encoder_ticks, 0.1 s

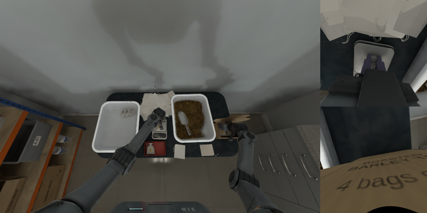R joints 6 19 30 58 -38 -50 3, 441 -533 49, 31 1 -95, 1 -100 0, 36. L joints 22 -10 -28 48 -7 -71 35, 480 3 49, 0 0 -100, -2 -100 0, 16. Torso joints 592. Base. Head 0 66. Camera 220 0 962, 41 0 -91, 0 -100 0
2113,2267,2393,2709,1617,1474,2077,36,2304,1934,1727,2589,1964,1235,2450,16,592,0,0,2048,2048,2799

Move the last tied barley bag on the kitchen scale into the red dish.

2091,2254,2429,2788,1559,1422,2117,36,2250,1954,1720,2713,1960,1165,2459,9,592,0,0,2048,2049,2798
